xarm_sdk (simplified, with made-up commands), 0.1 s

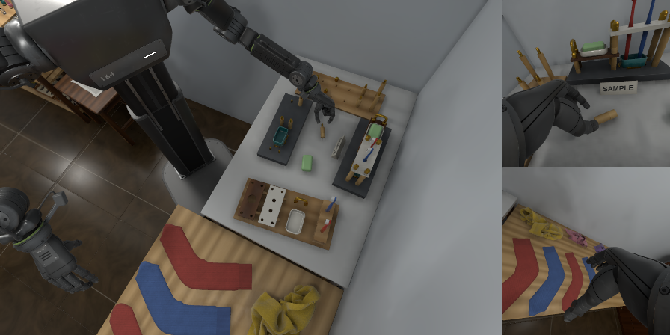R 470 -320 336, 0 0 -100, 100 0 0, 81, tips 13 -10 103, 18 89 104, 3 90 105, -11 90 102, -24 88 86. L 361 504 41, 41 -29 -87, -58 -82 0, 14, tips 13 -21 105, 13 -59 106, 5 -36 62, -8 -34 56, -18 -33 50. Base. Camera 748 12 978, -37 15 -92, 54 84 -8
right.set_servo_cartesian([469.8, -319.6, 336.3, -179.9, -0.1, 90.0])
right.set_gripper_position(850)
right.move_thumb(12.5, -10.4, 103.3)
right.move_index(17.7, 89.0, 104.3)
right.move_middle(3.3, 89.6, 105.3)
right.move_ring(-10.5, 89.9, 102.2)
right.move_little(-23.7, 87.8, 85.8)
left.set_servo_cartesian([360.7, 503.8, 41.5, 179.9, -30.0, -35.4])
left.set_gripper_position(151)
left.move_thumb(12.9, -20.6, 104.6)
left.move_index(13.1, -58.8, 105.5)
left.move_middle(5.4, -36.3, 62.2)
left.move_ring(-8.2, -33.8, 55.6)
left.move_little(-18.1, -33.0, 49.8)
base.move(0.0, 0.0, 0.0)

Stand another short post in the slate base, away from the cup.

right.set_servo_cartesian([469.6, -319.5, 336.5, -179.9, -0.1, 90.0])
left.set_servo_cartesian([362.3, 501.7, 38.0, 179.9, -30.0, -35.8])
left.set_gripper_position(154)
left.move_thumb(13.0, -20.6, 104.8)
left.move_index(13.0, -58.9, 105.5)
left.move_middle(5.5, -36.5, 62.1)
left.move_ring(-8.2, -34.0, 55.6)
left.move_little(-18.0, -33.0, 49.8)
base.move(0.0, -0.1, 0.0)
